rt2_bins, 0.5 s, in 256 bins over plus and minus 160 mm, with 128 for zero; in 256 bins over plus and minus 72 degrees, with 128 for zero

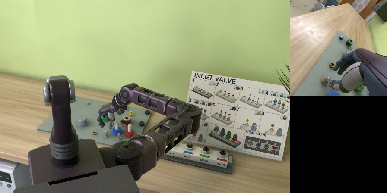R 505 -227 70, 0 0 -100, 65 76 0, 21, tips 13 23 105, 20 56 105, 5 56 105, -8 33 56, -18 33 50. Base. Camera -581 62 877, 79 -33 -51, -36 -93 5

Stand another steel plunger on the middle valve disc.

0 128 128 106 128 128 128 190 128 128 128 128 128 128 128 128 128 128 128 128 128 128 128 128 128 128
